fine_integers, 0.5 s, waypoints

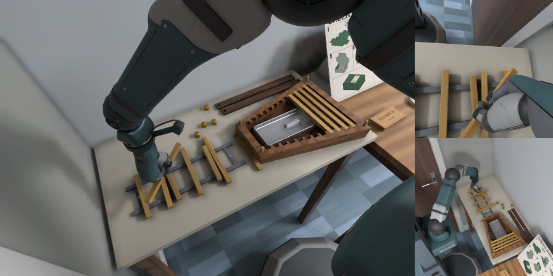R 511 326 77, 40 -45 -80, -50 63 -60, 0, tips 28 61 109, 20 42 64, 4 46 117. Base. Camera 142 357 594, 58 -25 -78, -49 -87 -9
51092,32609,7704,-9276,26131,-8617,0,2829,6109,10857,2034,4225,6363,447,4596,11719,0,0,0

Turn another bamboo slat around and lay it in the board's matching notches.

49240,20826,8921,-1391,29404,-9798,0,2120,6257,10791,2033,4151,6365,471,4504,11654,1,0,1
